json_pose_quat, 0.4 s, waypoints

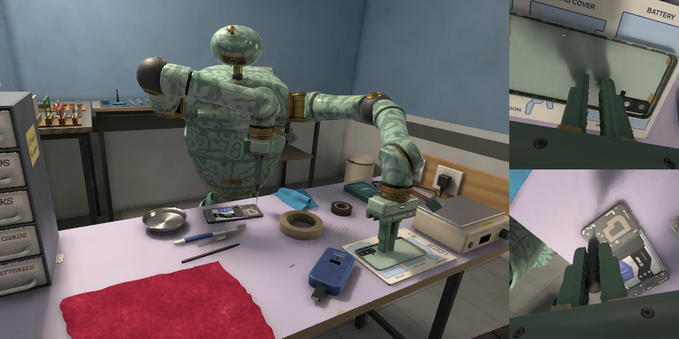R 473 57 97, 1 -1 -100, 99 -15 1, 11. L 696 341 23, 8 1 -100, 39 -92 2, 12. Base. Camera 1282 -34 419, -94 9 -34, 8 100 5
{"right": {"position": [0.473, 0.057, 0.097], "rotation": [0.008, 0.758, 0.653, -0.001], "gripper": 0.011}, "left": {"position": [0.696, 0.341, 0.023], "rotation": [0.001, 0.979, 0.201, 0.041], "gripper": 0.012}, "base": [0.000, 0.000, 0.000]}

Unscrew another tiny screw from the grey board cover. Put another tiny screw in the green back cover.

{"right": {"gripper": 0.000}, "left": {"position": [0.696, 0.342, 0.027]}}
